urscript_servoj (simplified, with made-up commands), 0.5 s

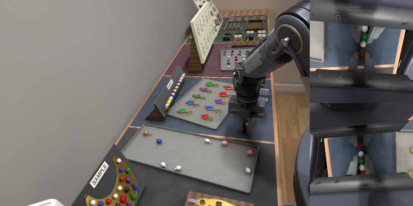R joints 37 36 58 125 -27 35 -56, 350 -47 856, -3 57 -82, 100 4 0, 15. L joints -35 32 3 113 -22 49 -33, 349 4 856, 0 -1 -100, -100 -4 0, 15. Torso joints 426. Base. Camera 205 719 1440, 49 -69 -53, -85 -50 -14
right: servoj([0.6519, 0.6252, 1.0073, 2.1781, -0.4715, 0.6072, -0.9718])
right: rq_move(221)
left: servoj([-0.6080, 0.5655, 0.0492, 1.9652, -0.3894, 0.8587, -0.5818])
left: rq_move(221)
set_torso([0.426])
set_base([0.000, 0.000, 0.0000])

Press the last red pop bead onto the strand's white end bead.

right: servoj([0.6498, 0.6273, 1.0047, 2.1774, -0.4733, 0.6059, -0.9712])
right: rq_move(255)
left: servoj([-0.6141, 0.5704, 0.0490, 1.9669, -0.3910, 0.8518, -0.5720])
left: rq_move(254)
set_base([0.000, 0.000, -0.0001])
